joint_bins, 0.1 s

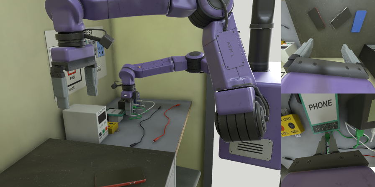R joints 99 26 73 62 73 96 -5, 640 -186 53, 3 0 -100, 17 -98 0, 13. L joints 165 -15 -42 92 54 -105 -8, 423 406 340, 0 0 -100, 0 100 0, 94. Torso joints 737. Base. Camera 22 838 512, 45 -85 -29, -89 -46 -5

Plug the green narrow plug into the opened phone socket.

128 127 128 127 128 128 127 1 128 128 128 128 128 128 128 255 128 128 128 128
